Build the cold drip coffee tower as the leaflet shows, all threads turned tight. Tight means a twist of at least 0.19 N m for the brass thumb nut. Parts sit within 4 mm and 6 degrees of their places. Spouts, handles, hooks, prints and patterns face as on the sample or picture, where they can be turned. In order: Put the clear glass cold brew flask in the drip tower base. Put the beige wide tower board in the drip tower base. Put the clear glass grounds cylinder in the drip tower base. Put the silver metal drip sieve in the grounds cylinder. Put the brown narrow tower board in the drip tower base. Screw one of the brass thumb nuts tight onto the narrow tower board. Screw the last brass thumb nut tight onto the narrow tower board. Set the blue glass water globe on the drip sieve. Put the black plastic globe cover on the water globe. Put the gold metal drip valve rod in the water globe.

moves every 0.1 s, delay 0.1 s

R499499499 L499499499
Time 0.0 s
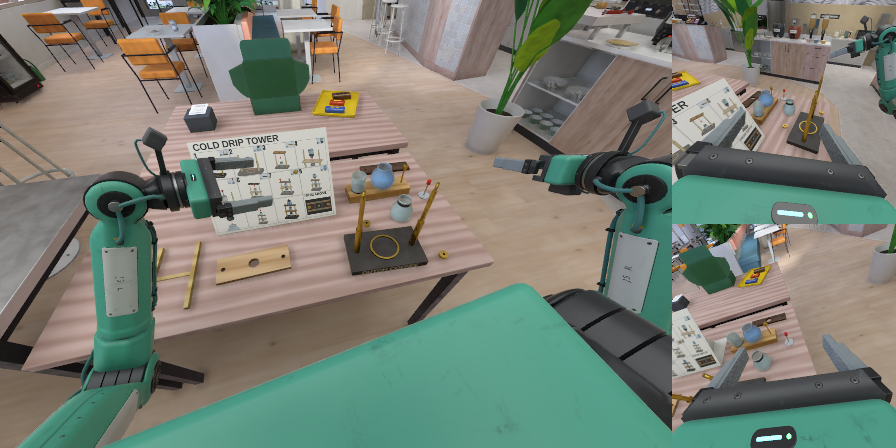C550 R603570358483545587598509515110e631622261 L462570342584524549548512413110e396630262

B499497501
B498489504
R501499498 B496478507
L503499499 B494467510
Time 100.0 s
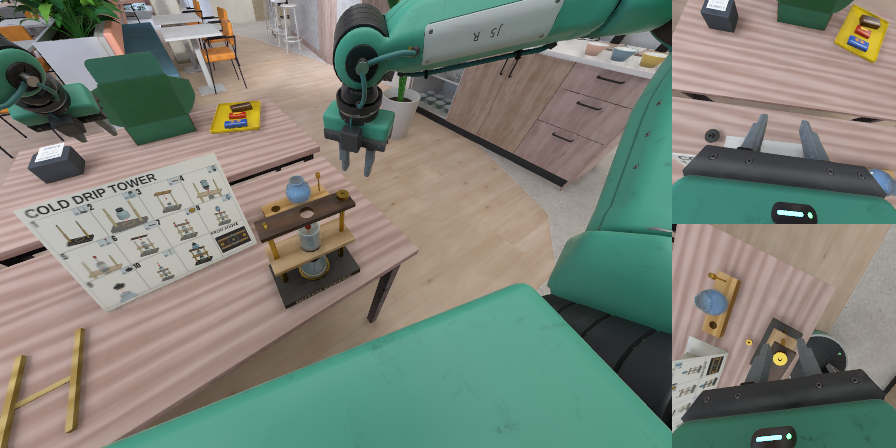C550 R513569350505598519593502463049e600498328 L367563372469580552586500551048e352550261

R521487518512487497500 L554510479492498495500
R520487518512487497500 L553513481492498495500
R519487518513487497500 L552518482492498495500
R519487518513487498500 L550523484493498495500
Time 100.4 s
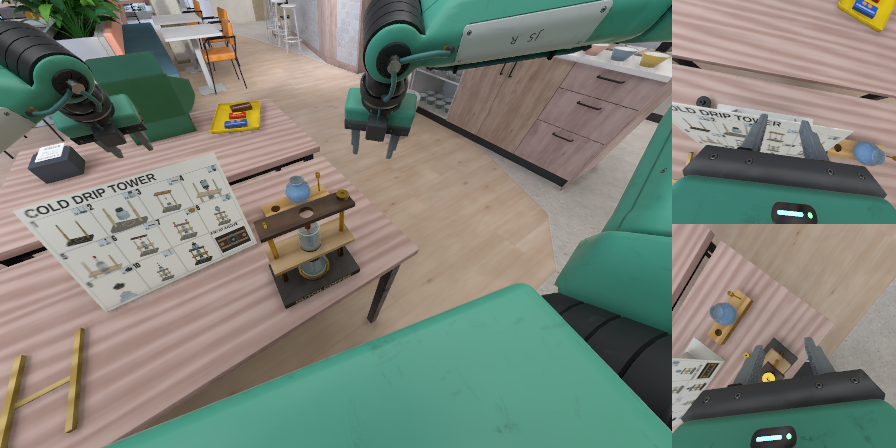C550 R521564358504593537598503482060e609500324 L389568364473587542584500554048e355551267

R519487517512487498500 L549528486493498495500e512507519
R519487517512487499500 L546530489493499495500e514510519
R519487516512487499500 L544534491492499495500
R519487516512487500500 L543537493493498495500
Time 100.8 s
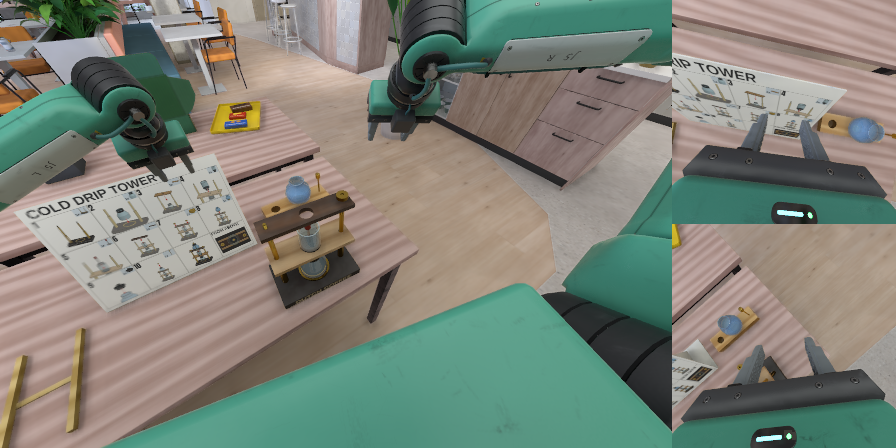C550 R529560366497585553600502502060e620506318 L410582359479592532583500556048e360556274

R518488516512487501500 L542539494493498494500
R517488515512487501500 L541537495493498494500
R514490512510489501500e522533489 L541537494493498495500
R511492508508492501500e514527492 L541537494493498495500
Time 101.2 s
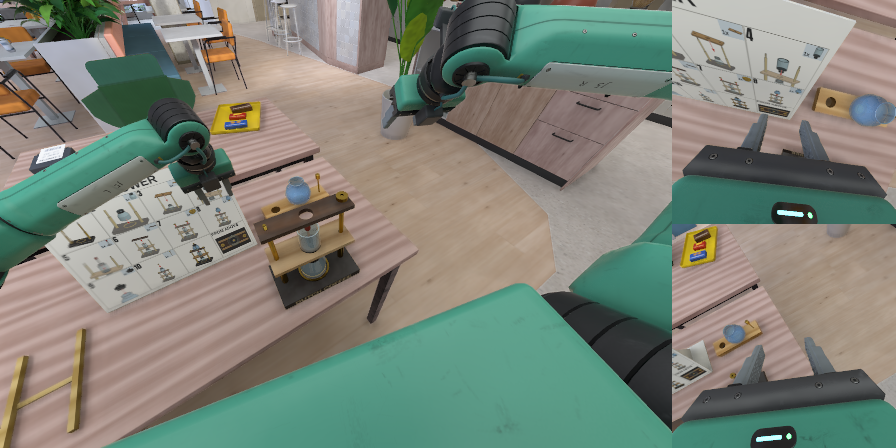C550 R537555373485574565598501522060e633518312 L428598356485597521581500558048e367564283

R506495504e507514496 L541538494493498495500
L540537494494498495500
L540538494494498494500
L540537494494499494500
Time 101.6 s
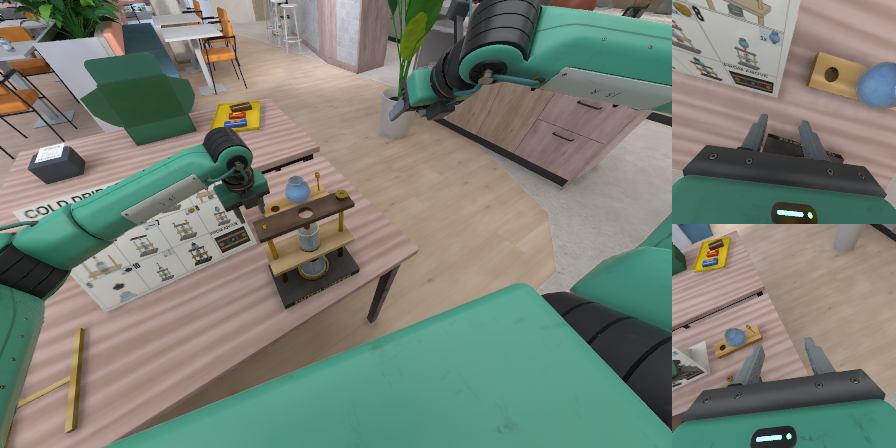C550 R539552374481571568596501527060e637524309 L445614354491599511579500561048e377573290

L541537494493499495500
L539536494494498495500
L528532495496498496500
L514526497498499498500
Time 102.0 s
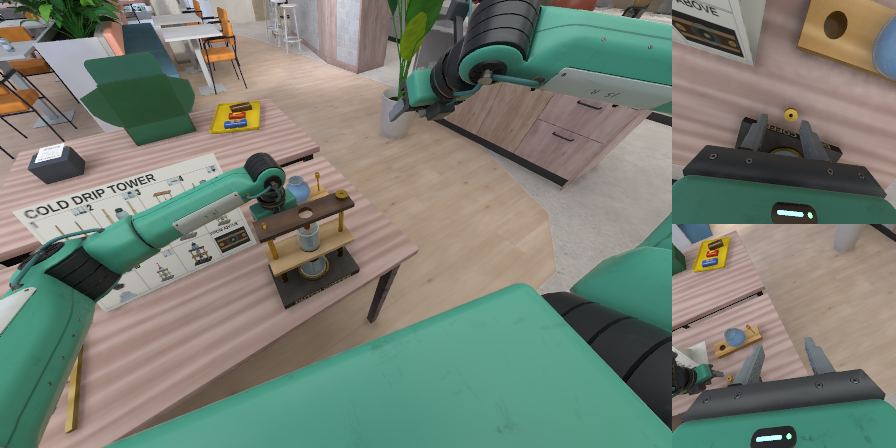C550 R539552374481571568596501527060e637524309 L462630352499600501578500563048e388584295

L504515498499500499500
hold
hold
hold
hold
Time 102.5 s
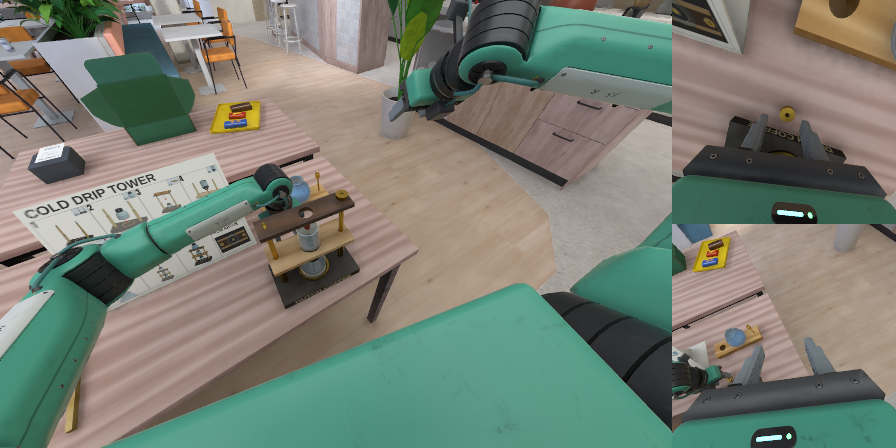C550 R539552374481571568596501527060e637524309 L464636352500600500578500563048e391588295

hold
R497499499 L498499499
hold
L498499499
hold
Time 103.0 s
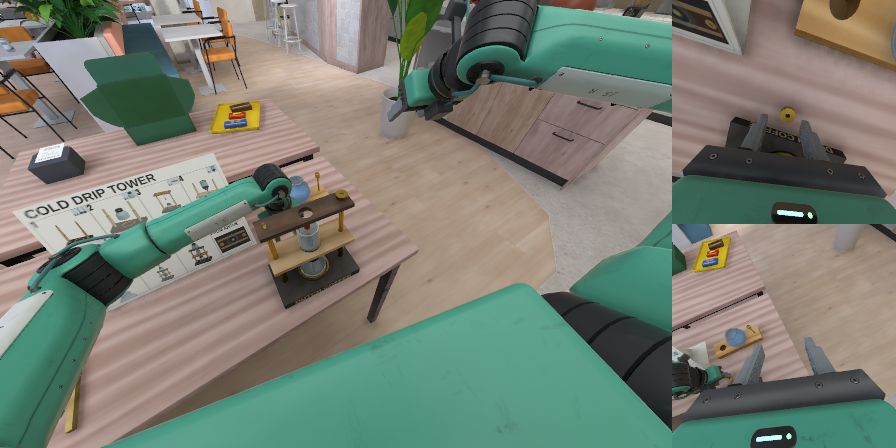C550 R538552375481571568596501527060e637524310 L464636352500600500578500563048e391588295

hold
R499499498 L502507500500498500500
L504516501500497500500
L504519500500497500500
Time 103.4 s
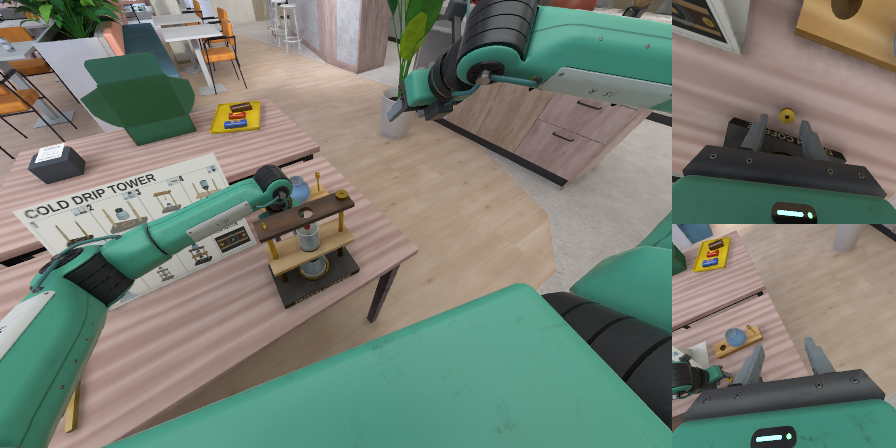C550 R538552374481571568596501526060e637524310 L464638352500600500576500564048e391588295

L502517500501498500500
L500513500
L500510499
hold
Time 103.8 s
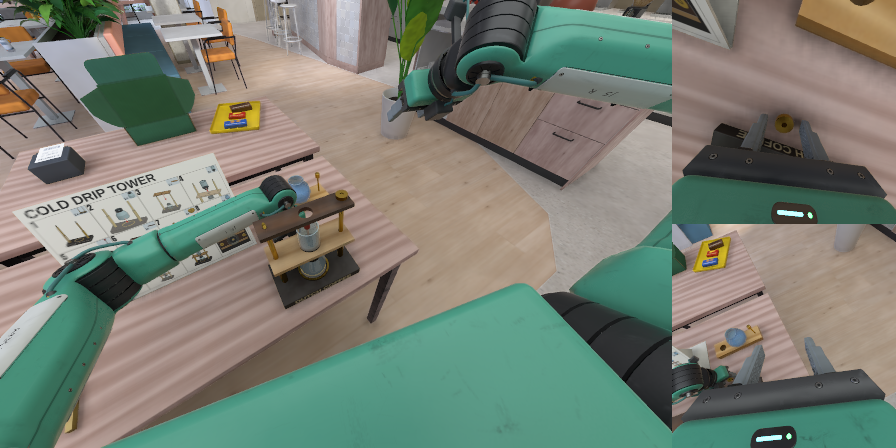C550 R538552374481571568596501526060e637524310 L465645353500600500575500566048e393592294

hold
L499499499
hold
L499499499500500500460
L500499499500500500460
L500499499500500500460
hold
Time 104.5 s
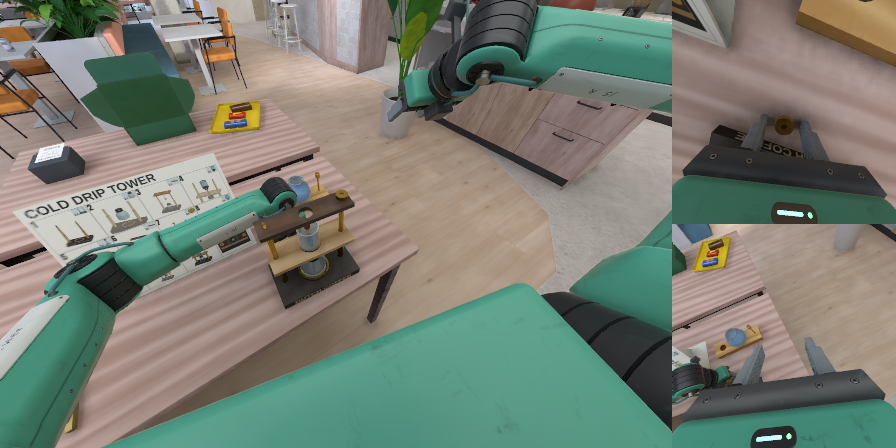C550 R538553374481571568596501527060e637523310 L465646353500600500575500566048e393592294

hold
L499499499500500500460
L499499499500500500473
hold
L500496499
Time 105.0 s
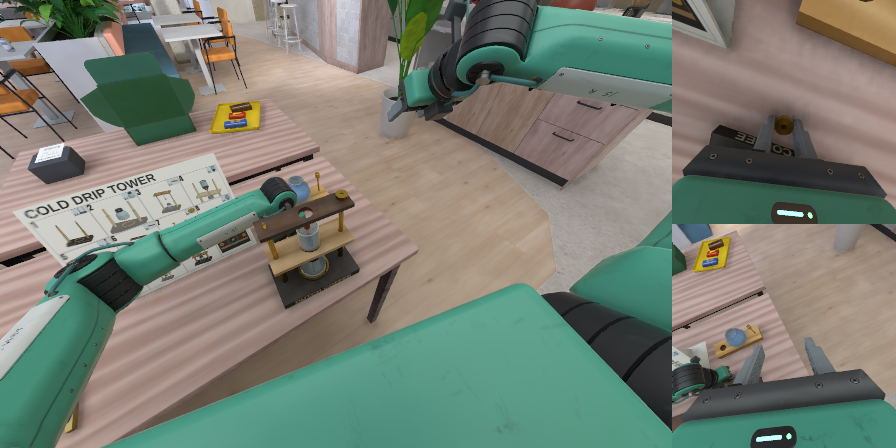C550 R538553374481571568596501526060e637524310 L465646353500600500575500566026e393592294

L499485499
L498471499500498500500
L495458499500495500500
L491450499500493500500
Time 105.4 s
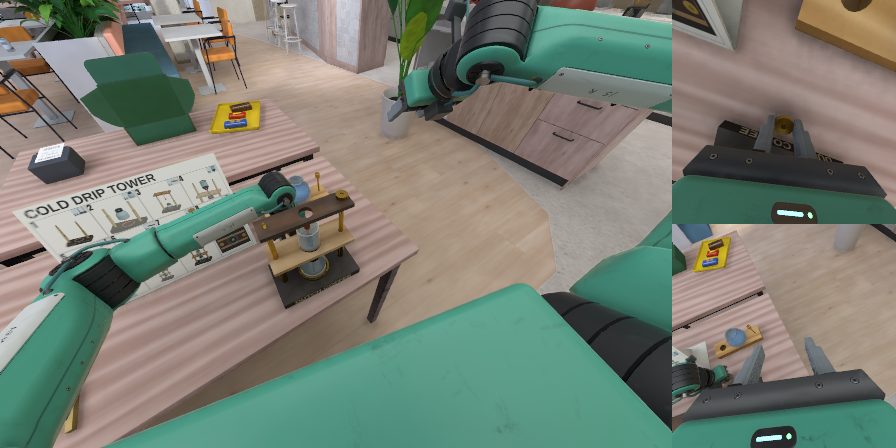C550 R538553374481571568596501526060e637523310 L465640353500600500574500567026e392590295

L489447499500491500500
L488447498500489500500e488466504
L489447495500488500500e484450504
L490447492500488500500e486447503
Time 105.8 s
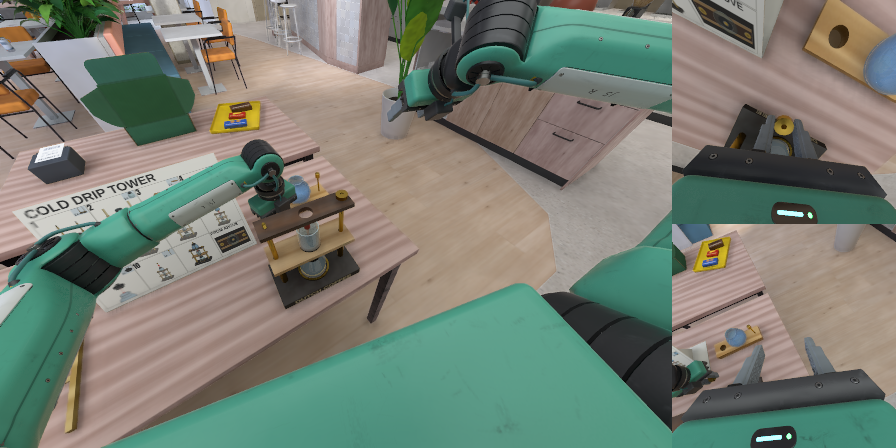C550 R538553374481571568596501527060e637524310 L461618353500600500565500576026e388579297

L494448487500489500500e488449500
L496449482500489500500e489454497
Re499499501 L499451478499489499500e490453495
L501452474499489499500e492457493
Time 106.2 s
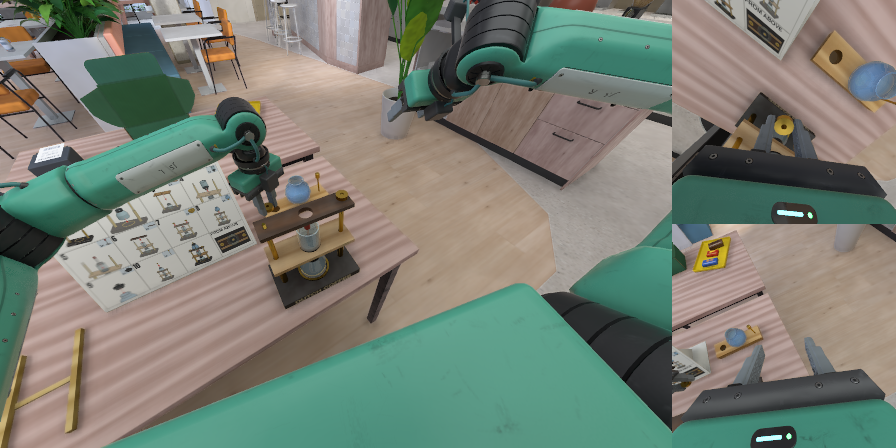C550 R538553374481571568596501526060e637524310 L458597348499600501551500586026e382557296

L504456469500488500500e493457491
L508461465500488500500e495462491
L511465461500489500500e498467492
L513472460499490500500e500465491
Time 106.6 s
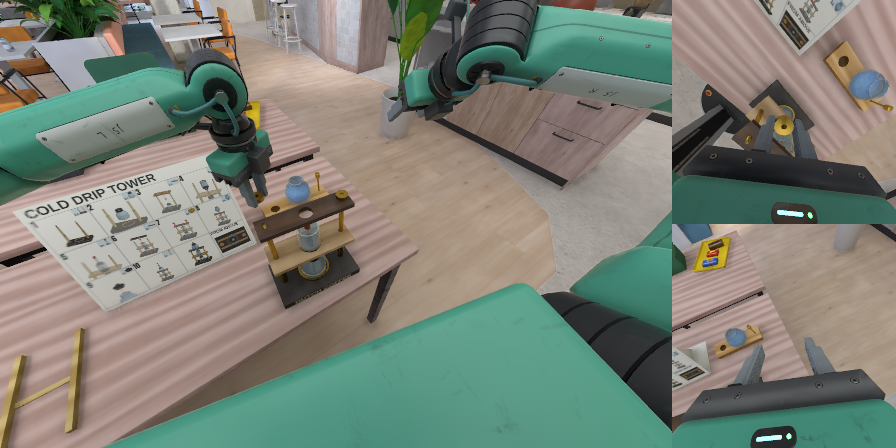C550 R538553374481571568596501527060e637523310 L460578335500600501535500594026e379538293

L511486469499492500500e500475493
L507499479500495499500e500491497
L503505489
L500502496499499500500
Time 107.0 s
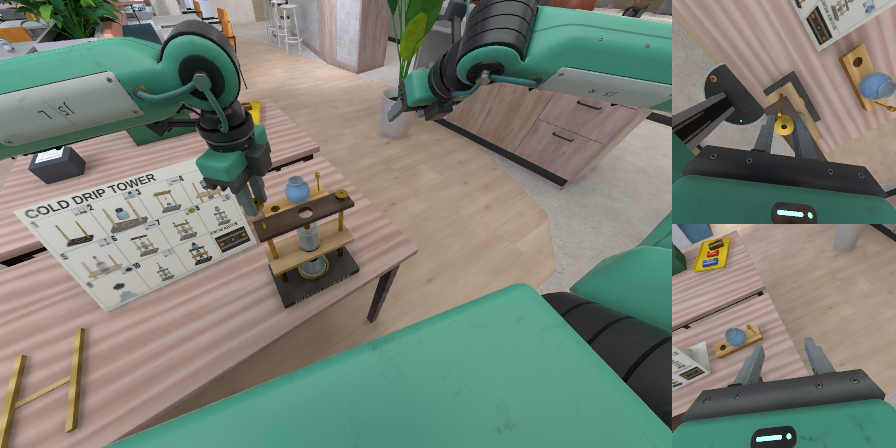C550 R538553375481571568596501526060e636523310 L464571322500600500524500597026e378528290

hold
L500499499500500500500
hold
hold
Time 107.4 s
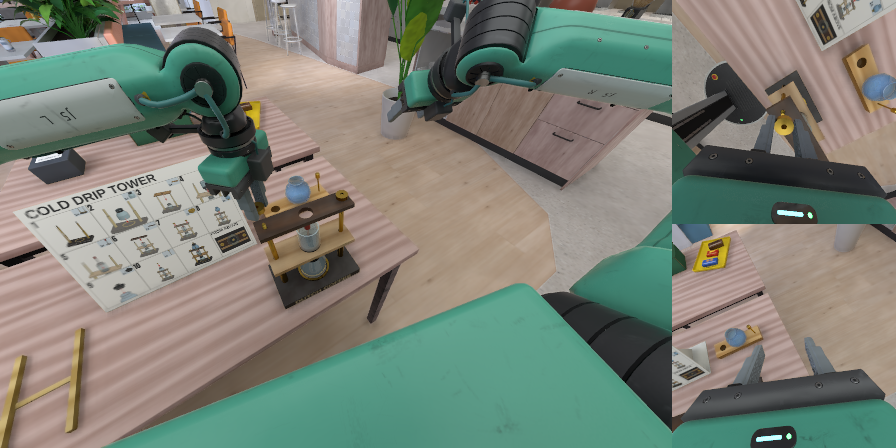C550 R538553375481571568596501526060e637524310 L465572322500600499523501597026e379528290

L500505498
L500510498
L500512497501500500500
L500511497
